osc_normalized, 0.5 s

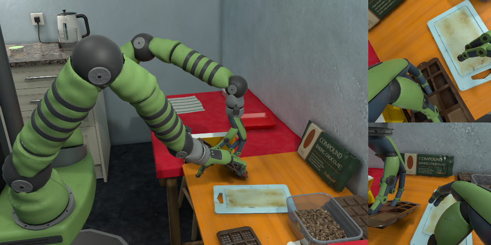R 609 -95 87, 13 49 -86, 99 -12 9, 118, tips 15 -28 141, 23 110 144, 6 110 144. L 637 11 102, -64 4 -77, -77 5 64, 31, tips 15 -8 147, 15 -73 144, 7 -37 67. Camera 373 -1097 718, 12 91 -40, 99 -14 -4

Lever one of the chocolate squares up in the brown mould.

[-0.001, -0.003, 0.001, 0.000, 0.000, -0.001, -1.00, 0.000, 0.000, 0.000, 0.000, 0.000, 0.000, 0.000, 0.000, 0.000, -0.103, 0.005, -0.262, -0.045, -0.584, 0.002, 0.73, 0.000, 0.000, 0.000, 0.000, 0.000, 0.000, 0.000, 0.000, 0.000]
